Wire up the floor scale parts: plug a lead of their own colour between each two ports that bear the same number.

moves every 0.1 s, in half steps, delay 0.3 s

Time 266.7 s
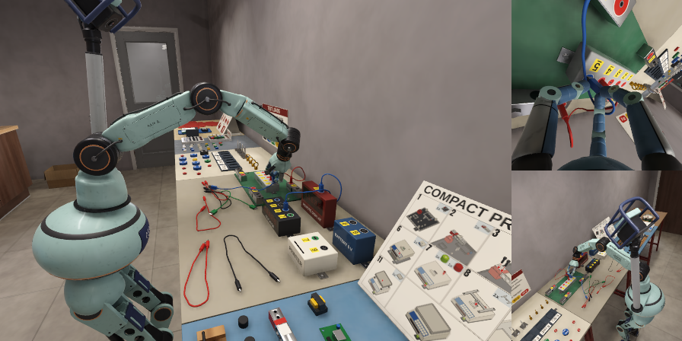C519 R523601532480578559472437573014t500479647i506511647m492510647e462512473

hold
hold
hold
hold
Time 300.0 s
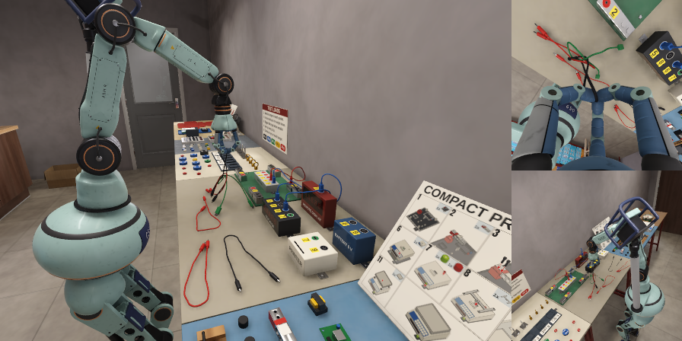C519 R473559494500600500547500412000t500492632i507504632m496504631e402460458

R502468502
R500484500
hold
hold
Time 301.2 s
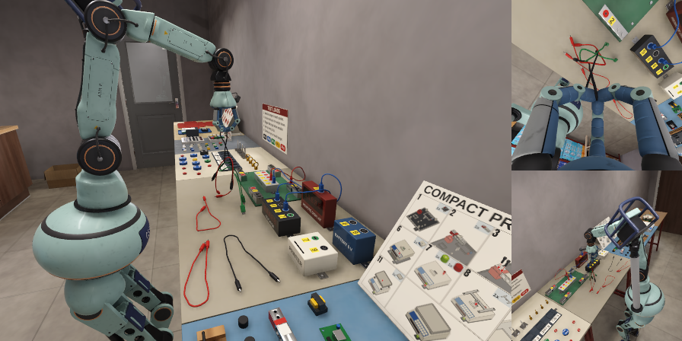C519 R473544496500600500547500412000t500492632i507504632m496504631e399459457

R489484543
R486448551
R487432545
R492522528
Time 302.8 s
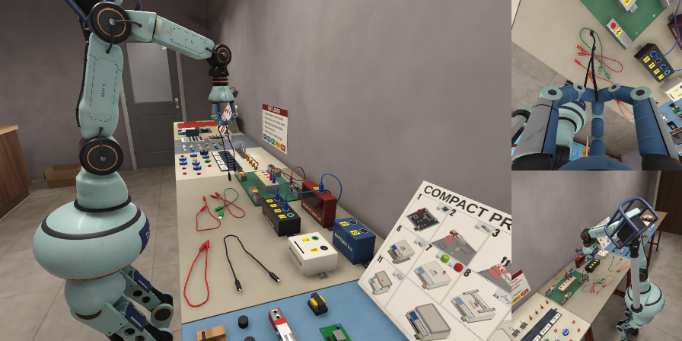C519 R469540507500600500547500412000t500492632i507504632m496504631e400460459

hold
hold
R500500500
hold
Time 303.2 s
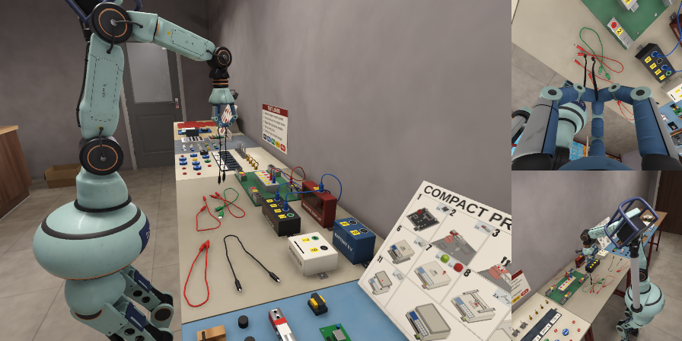C519 R470542507500600500547500412000t500492632i507504632m496504631e400460459

hold
hold
hold
hold
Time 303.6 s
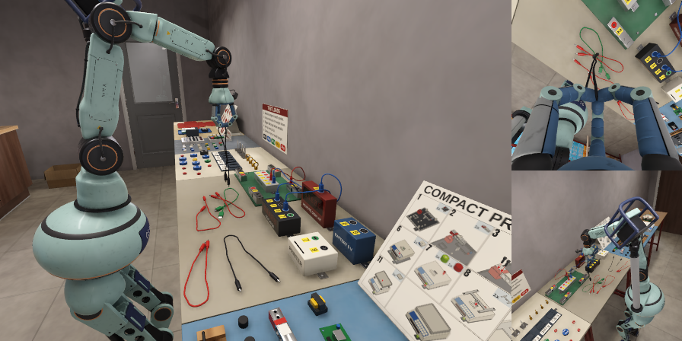C519 R470542507500600500547500412000t500492632i507504632m496504631e400460459

hold
hold
hold
hold
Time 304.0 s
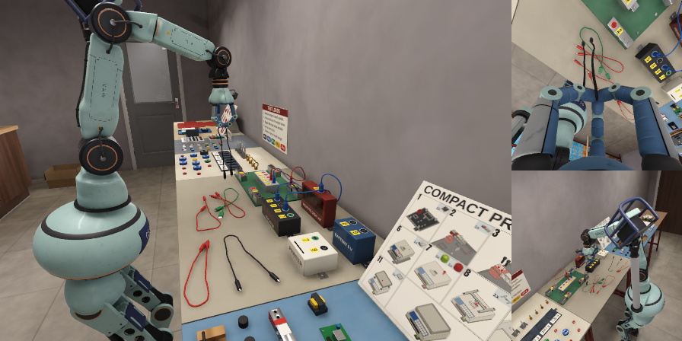C519 R470542507500600500547500412000t500492632i507504632m496504631e400460459

hold
hold
hold
hold
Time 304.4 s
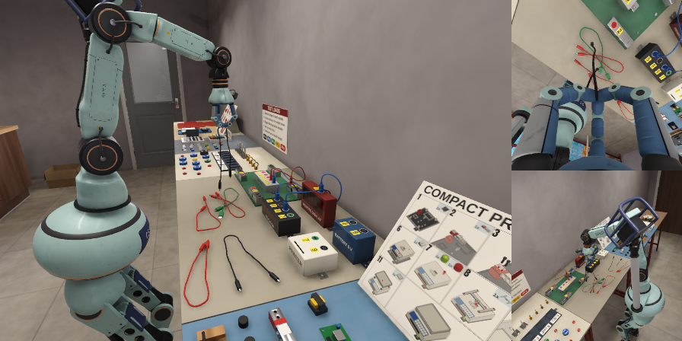C519 R470542507500600500547500412000t500492632i507504632m496504631e400460459

hold
hold
hold
hold
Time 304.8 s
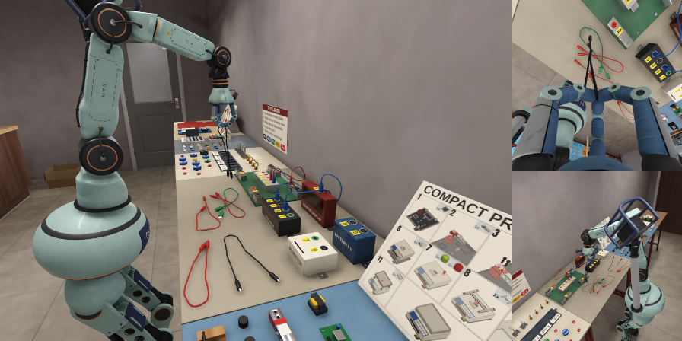C519 R470542507500600500547500412000t500492632i507504632m496504631e400460459

hold
hold
hold
hold
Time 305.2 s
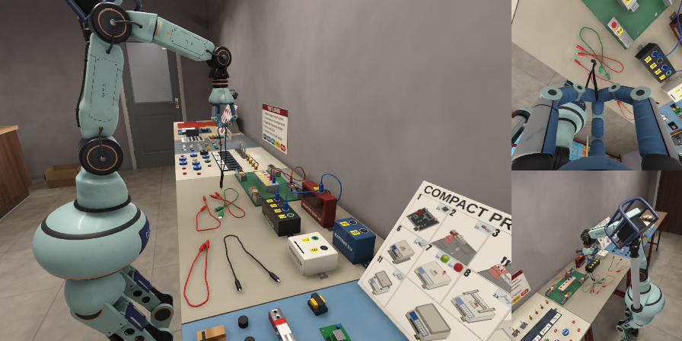C519 R470542507500600500547500412000t500492632i507504632m496504631e400460459

hold
hold
hold
hold
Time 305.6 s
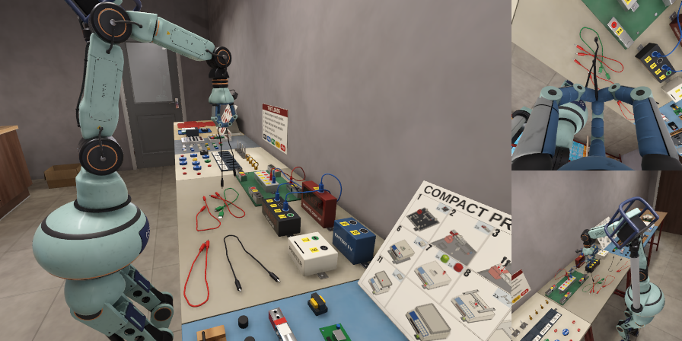C519 R470542507500600500547500412000t500492632i507504632m496504631e400460459

hold
hold
hold
hold
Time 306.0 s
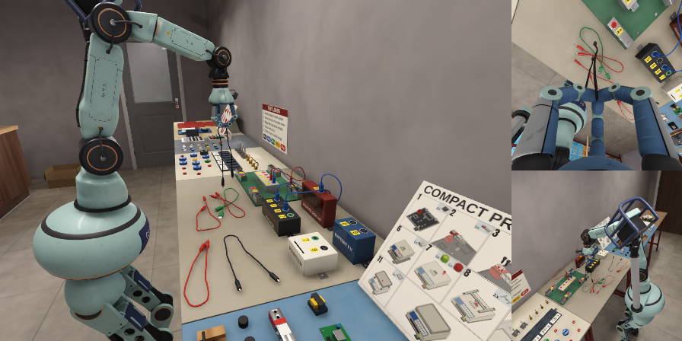C519 R470542507500600500547500412000t500492632i507504632m496504631e400460459

hold
hold
hold
hold
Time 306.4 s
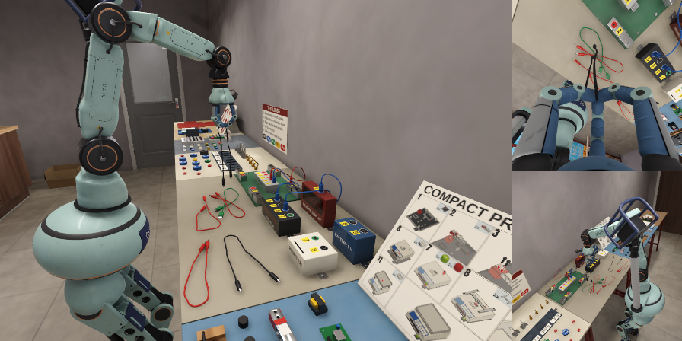C519 R470542507500600500547500412000t500492632i507504632m496504631e400460459

hold
hold
hold
hold
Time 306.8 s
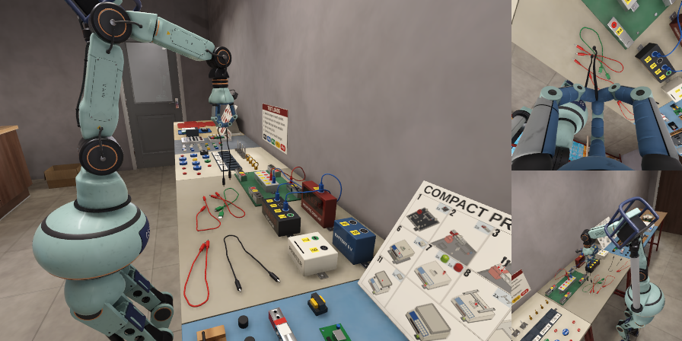C519 R470542507500600500547500412000t500492632i507504632m496504631e400460459

hold
hold
hold
hold
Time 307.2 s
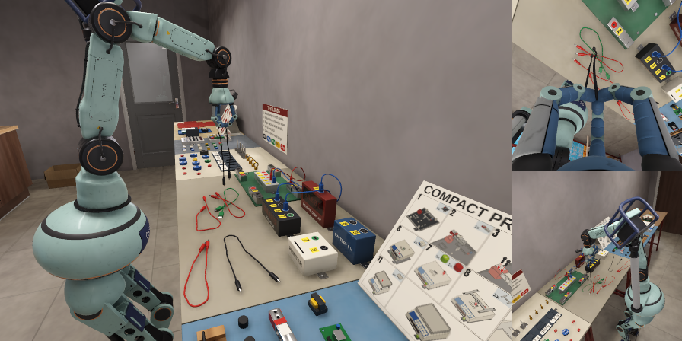C519 R470542507500600500547500412000t500492632i507504632m496504631e400460459

hold
R500500496
R508500476500504500500
R515502455500508500500
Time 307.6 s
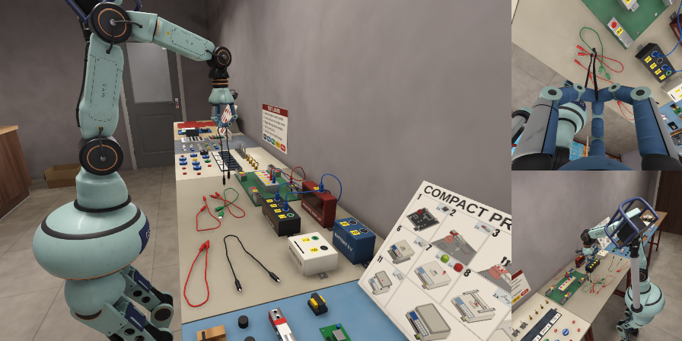C519 R470542507500600500547500412000t500492632i507504632m496504631e400460459

R519504435500510500500
R522506423500510500500
R526512416500512500500
R528516412498512500500
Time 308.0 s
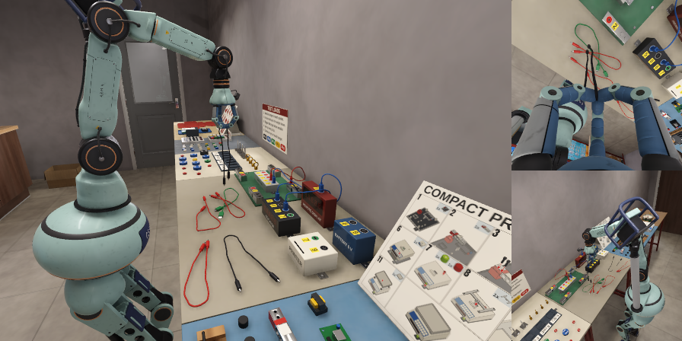C519 R473542496500600500542500409000t500492632i507504632m496504631e399459457

R529522408498512500500
R527524410498512500500
R526528414498512498500
R524530421498512498500
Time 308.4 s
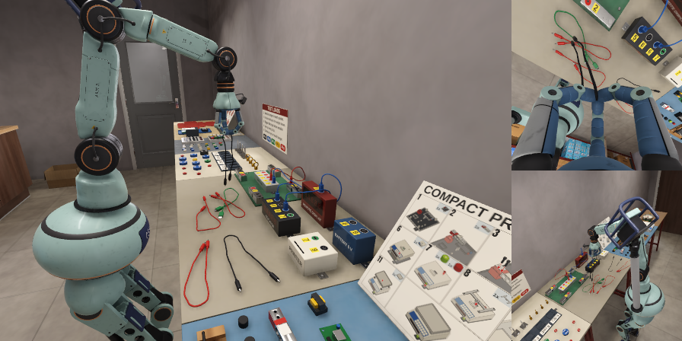C519 R479546479499600501534501406000t500492632i507504632m496504631e399459455

R521528433498510500500
R516526445498506500500
R510530469
R505536490
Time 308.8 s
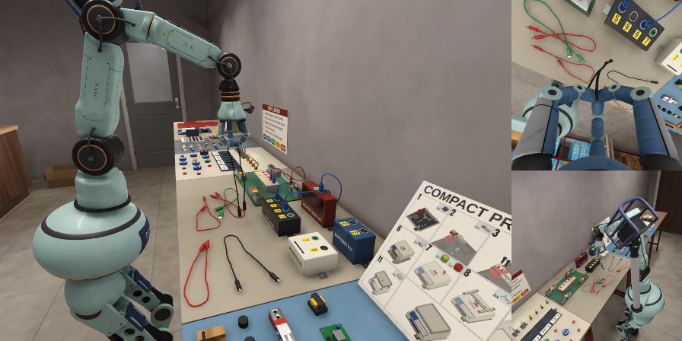C519 R485553460500600500525500403000t500492632i507504632m496504631e403460454

R515536493
R527532482500502500500
R533526456
R535522432
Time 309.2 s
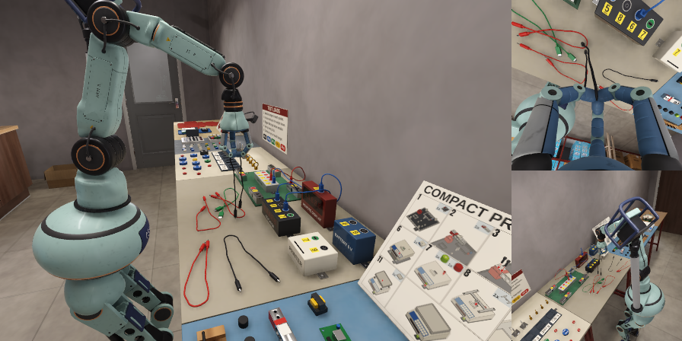C519 R487559457500600500525500403000t500492632i507504632m496504631e408461453

R530524418
R525530410
R523536409
R520546411
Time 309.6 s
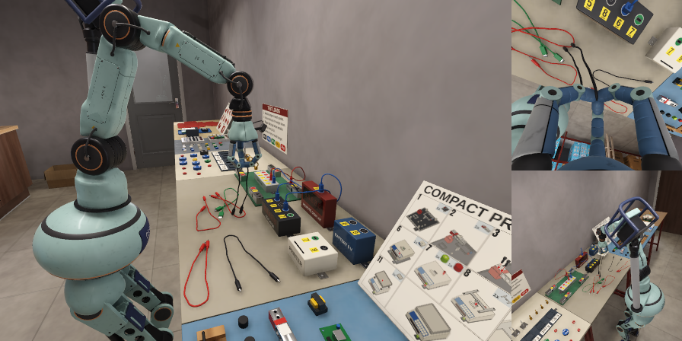C519 R494565444500600500524501403000t500492632i507504632m496504631e416464450

R520554417
R518560423
R515566433
R514570441
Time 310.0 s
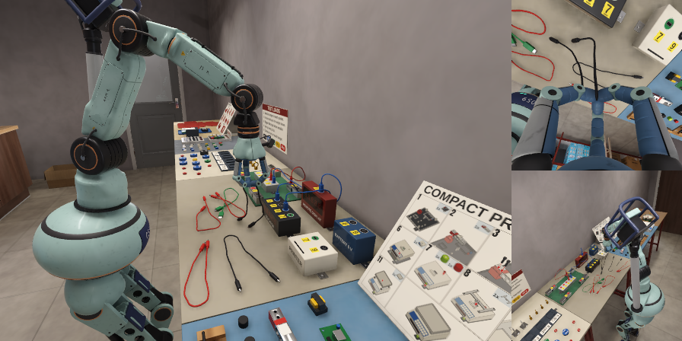C519 R499575424500600501524501403000t500492632i507504632m496504631e426469444

R512574449
R511576455
R509578463
R506576470
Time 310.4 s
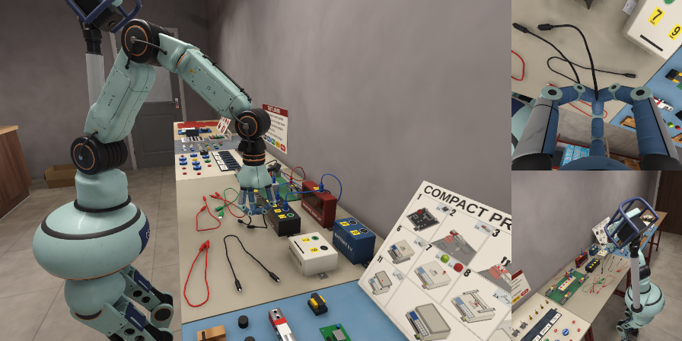C519 R502590411500600501524501403000t500492632i507504632m496504631e436477436

R506570478
R505564484
R503556490
R500546494
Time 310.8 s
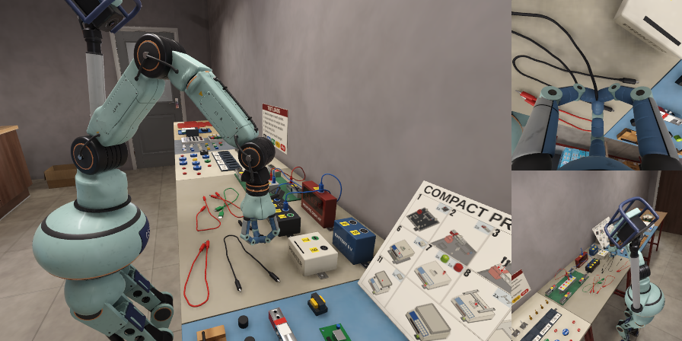C519 R504607404500600500524500403000t500492632i507504632m496504631e445486430

R500534496
R500522498
R500510500
hold
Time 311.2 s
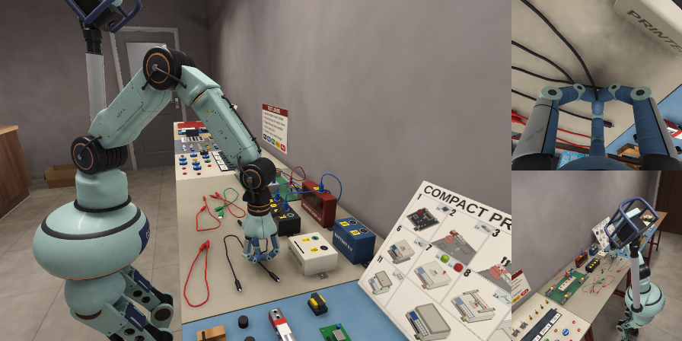C519 R505618402500600500524500403000t500492632i507504632m496504631e450492427

hold
Rt500510493
Rt500502497i494497494m503497495
Rt500486502i510506501m487505502
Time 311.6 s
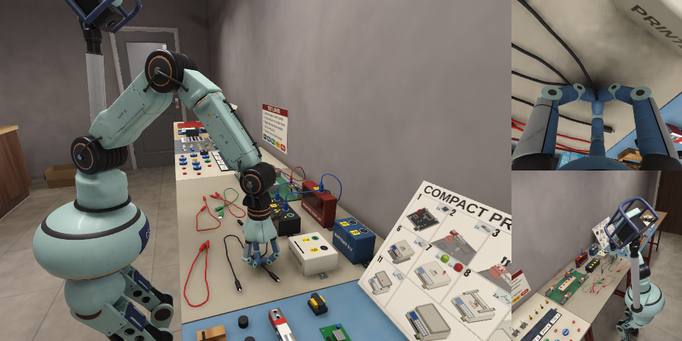C519 R505619402500600500524500403000t500492632i507504632m496504631e450493427

Rt500475503i521512503m476512504
Rt500475504i523513504m475513504
Rt500486501i515509502m485509502
hold
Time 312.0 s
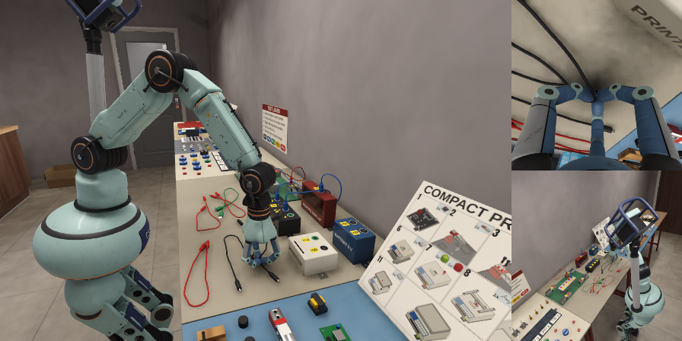C519 R505619402500600500524500403020t500480633i514508632m485509633e450493427

Ri502501500m499501500
hold
hold
hold
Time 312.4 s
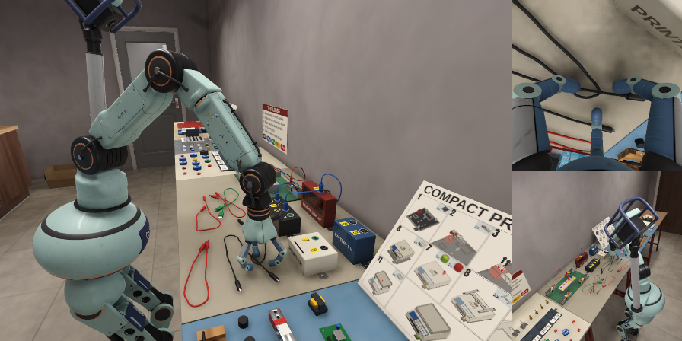C519 R505619402500600500524500403052t500466634i529517634m471517635e450493427

hold
hold
R500498500
hold
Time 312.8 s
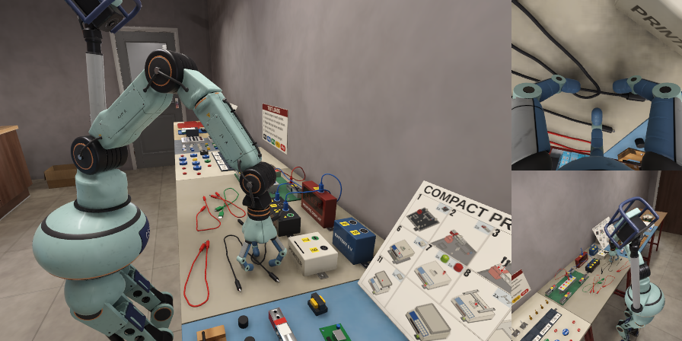C519 R505619402500600500524500403052t500466634i529517635m471517635e450493427

R500496500
R500494500
R500492500
R500490500
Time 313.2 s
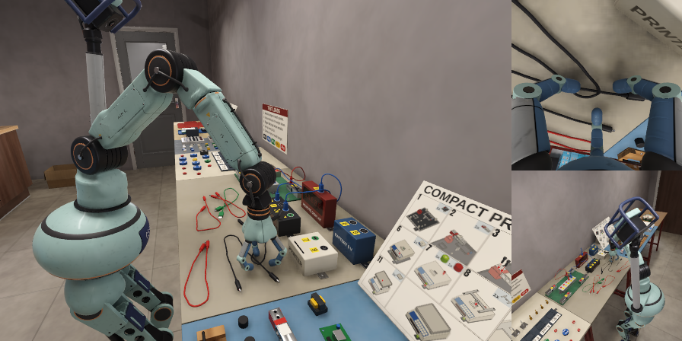C519 R505618402500600500524500403052t500466634i529517635m471517635e450493427

R500484500
R500474500
R498456500
R500438500
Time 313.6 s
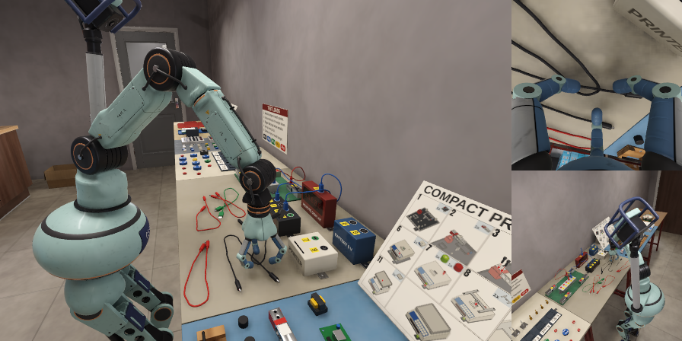C519 R505616402500600500524500403052t500466634i529517635m471517635e449491428

R500414500
R500400500
R500418500
R500446500
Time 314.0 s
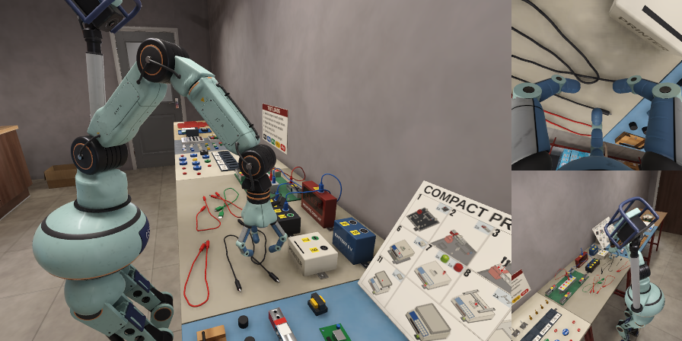C519 R505602402501600500524500403052t500466634i529517635m471517635e443484430

R502474498
hold
R500500500
hold
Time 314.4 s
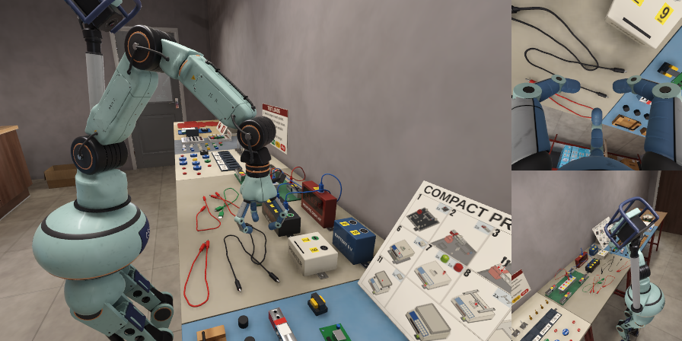C519 R505589402501600500524500403052t500466634i529517635m471517635e438479432

hold
Rt500498502i502501502m498501502
Rt500488509i511506509m489506509
Rt500473513i526515513m474514513
Rt500463509i535520509m465520509
Rt500470504i530517503m470517503
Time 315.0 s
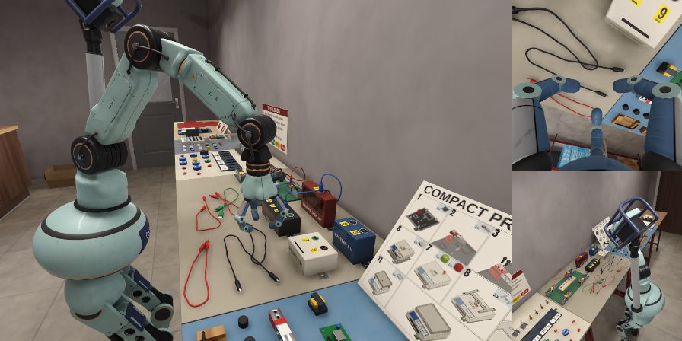C519 R504589402500600500524500403059t500462638i533519638m467519638e438479432

Rt500479499i517510499
hold
hold
hold
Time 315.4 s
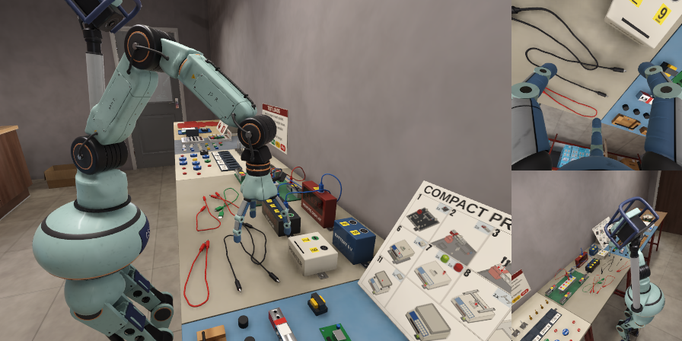C519 R504589402500600500524500403142t500423648i569540647m430540647e438479432

hold
R492488522500496500500t500512500i490494500m511494500
R485478547504492500500t500513500
R472480576510488503500t500511499i491495499
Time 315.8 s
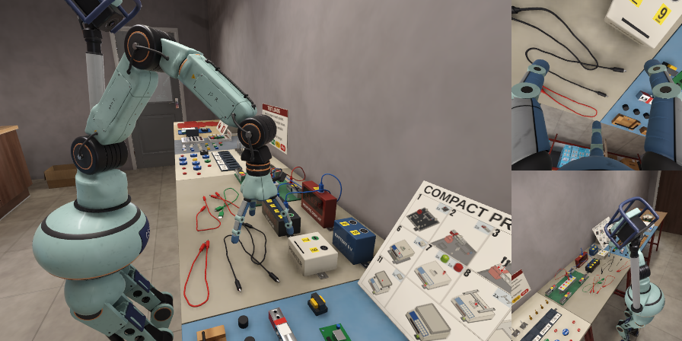C519 R504589402500600500524500403142t500418647i571541647m429541647e438479432

R465488602516484507500t500507500i491495500m508496499
R462496612519482509500t500505500i490495500m509495499
R460502613521480512500t500505500i490494500m509495499
R460506615523480512500t500505500i491495500m510494500
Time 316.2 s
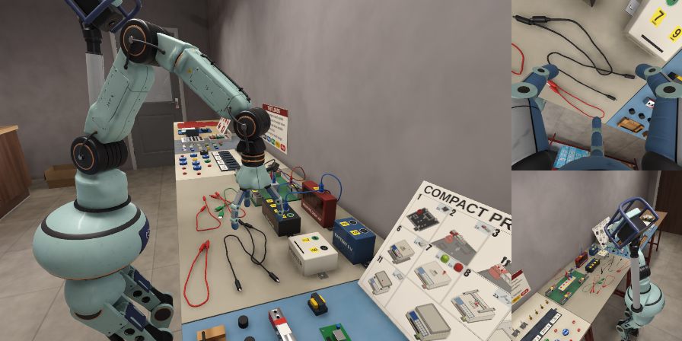C519 R499585418498600506532507406119t500433647i558534647m441534647e432474438

R462508614523480512500t500507500i490494500m511494500
R460512613525478514500t500508500i490494500m511494500
R460514613525478514500t500508500i490494500m510494500
R462518614525478514500t500508500i490494500m510494500
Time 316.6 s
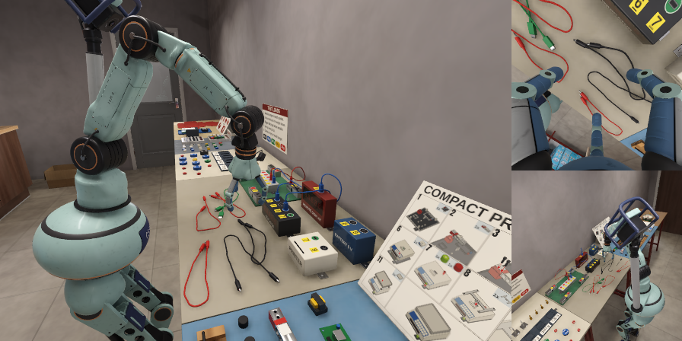C519 R490586443488597521545524414096t500440647i546527647m453527647e430472445

R462520614525478516500t500508500i489494500m510494500
R460524613525476516500t500509500i489494500m510494500
R460528613523476516500t500512500i489494500m510494500
R460532611521476518500t500512500i490494500m510494500
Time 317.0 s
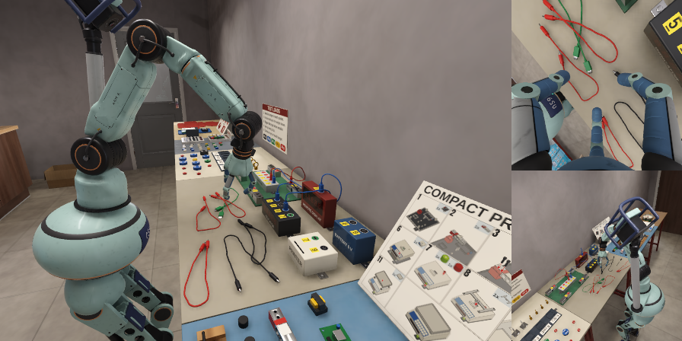C519 R479590472471589535556546431066t500452647i532519647m467519647e433474451

R460538609521476518500t500512500i495497500m504497500
R460546605519476517500t500513500i496498500m504497500
R463554598515478515500t500507500i498499499m501499500
R473552568509484513500t500509497i486492494m515492495
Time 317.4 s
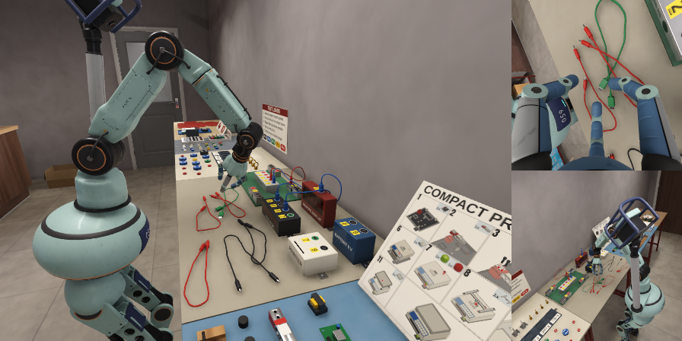C519 R471595493455580540560560447043t500465647i523513647m476514647e441481460

R481544539503490508500t500504500i499500500m502499500
R491524515t500510496i489494495m511494495
R498508504500500502500t500500501i506503502m495503502
hold
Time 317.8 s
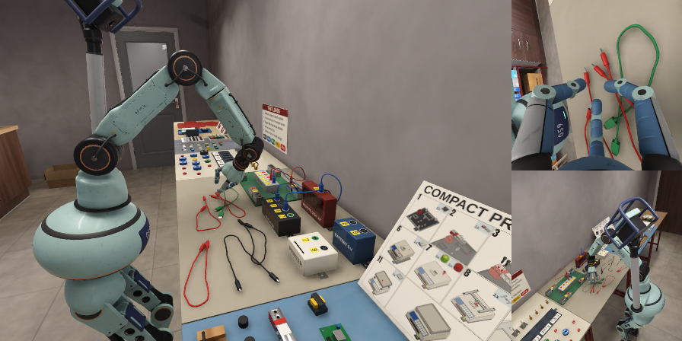C519 R464606509443572539560569460024t500476645i515509644m484509645e449491469

hold
Rt500499501
hold
hold
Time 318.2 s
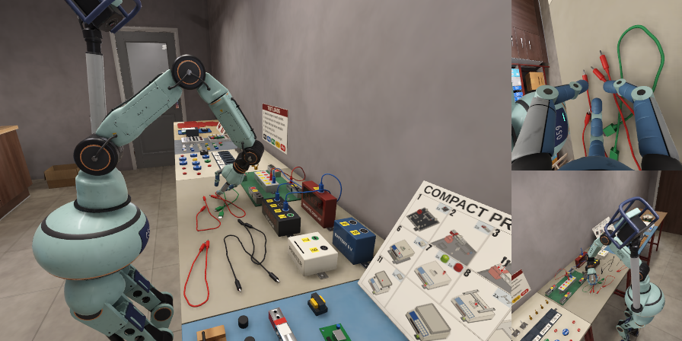C519 R464607509442572539559569460030t500476646i519511646m481511646e450492470

Rt500497501i503502501m497502501
Rt500483505i515509505m485508505
Rt500464505i532519505m467519505
Rt500455500i542525500m457524500
Rt500462495i536521495m464521495
Rt500476494
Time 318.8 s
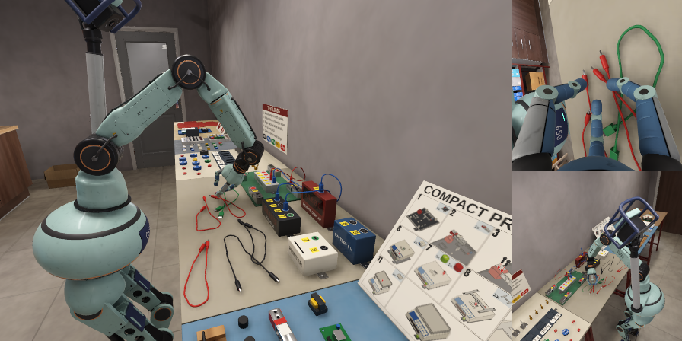C519 R464607509442572539559569459052t500465650i529517650m471517650e450492470

Rt500489497
hold
hold
hold
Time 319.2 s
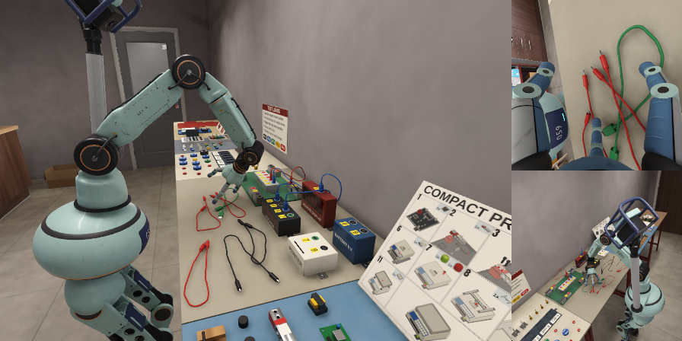C519 R464607509442572539559569459142t500420647i569540647m431540648e450492470

hold
R498484506499494492500t500513500i489493500m510494500
R495468512495488484500
R493464518492478473500t500511500i490494500m509495500
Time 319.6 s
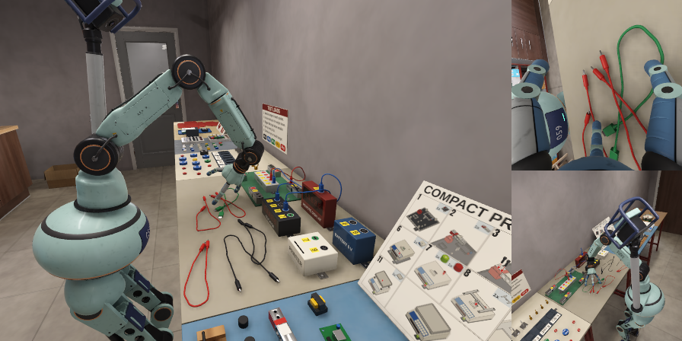C519 R464607509442572539559569459142t500418647i571541646m429541647e450492470

R492468522488470465500t500506500i490494500m509495500
R490474525487466463500t500505500i490494500m509495500
R490480525489464461500t500505500i490494500m509495500
R490484523491464461500t500506500i490494500m509495500
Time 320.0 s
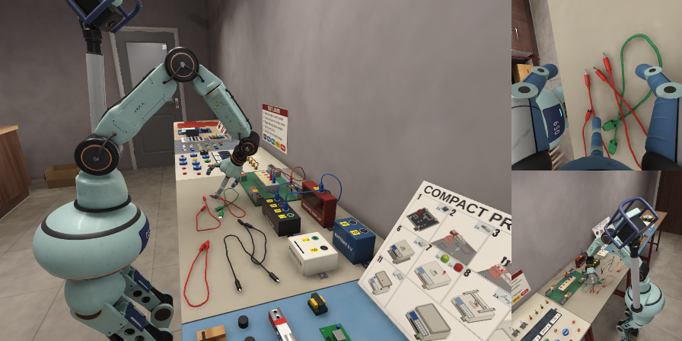C519 R463601512450582528574557465121t500432647i559534647m440535647e440483473

R490486523493464463500t500507500i490494500m509495500
R490490523495462464500t500508499i490494499m509495499
R488496523495462464500t500508500i490494495m510494499
R486506527496460466500t500509500i490494491m510494495
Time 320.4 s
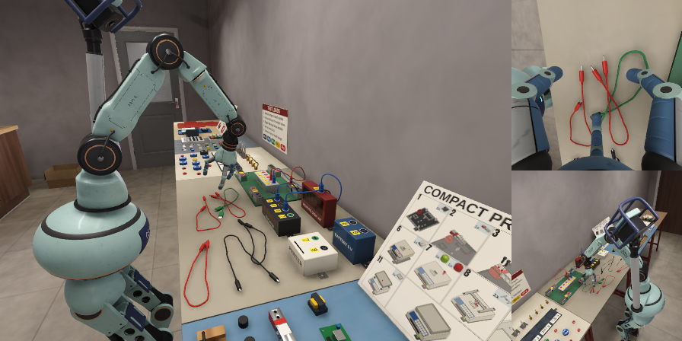C519 R461597516471595510594530485097t500439647i546526647m451528647e427475477

R486518529498460472500t500509500i488494487m510494491
R490532521497474484500t500509498i490495490m511493487
R495540512496488496500t500512492i491495495m510494491
R500528504t500512489i493496499m510495495
